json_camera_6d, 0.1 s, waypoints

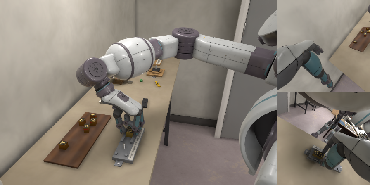R -34 138 769, 1 89 46, 95 14 -28, 17, tips 22 33 153, 24 83 155, 9 56 79. L -307 116 329, 1 89 47, 77 29 -56, 119, tips 21 14 152, 30 -130 154, 6 -130 154. Camera 519, -1 -89 -46
{"right": {"position": [-0.034, 0.138, 0.769], "rotation": [0.311, -0.443, 0.841, 0.950, 0.136, -0.280], "gripper": 0.017, "thumb": [0.022, 0.033, 0.153], "index": [0.024, 0.083, 0.155], "middle": [0.009, 0.056, 0.079]}, "left": {"position": [-0.307, 0.116, 0.329], "rotation": [0.634, -0.364, 0.683, 0.773, 0.290, -0.564], "gripper": 0.119, "thumb": [0.021, 0.014, 0.152], "index": [0.030, -0.130, 0.154], "middle": [0.006, -0.130, 0.154]}}

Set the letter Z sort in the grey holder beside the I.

{"right": {"position": [-0.034, 0.139, 0.769], "rotation": [0.310, -0.441, 0.842, 0.951, 0.146, -0.274], "gripper": 0.018, "thumb": [0.022, 0.032, 0.153], "index": [0.024, 0.084, 0.155], "middle": [0.009, 0.054, 0.089]}, "left": {"position": [-0.307, 0.116, 0.329], "rotation": [0.634, -0.361, 0.684, 0.774, 0.290, -0.564], "gripper": 0.119, "thumb": [0.021, 0.014, 0.152], "index": [0.030, -0.130, 0.154], "middle": [0.006, -0.130, 0.154]}}
